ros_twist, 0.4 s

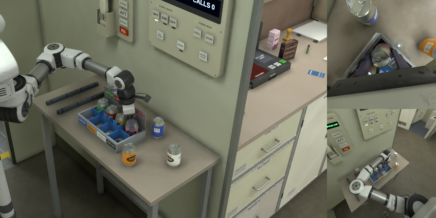R 691 -111 79, 13 -6 -99, -47 -88 -1, 61. Base. Camera -72 -1359 1152, 49 67 -56, 82 -57 4

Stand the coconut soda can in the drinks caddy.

twist: {linear: {x: -0.001, y: -0.024, z: 0.149}, angular: {x: 0.01, y: 0.03, z: 0.03}}
gripper: {position: 0.072}
cmd_vel: {linear: {x: 0.000, y: 0.000}, angular: {z: 0.000}}
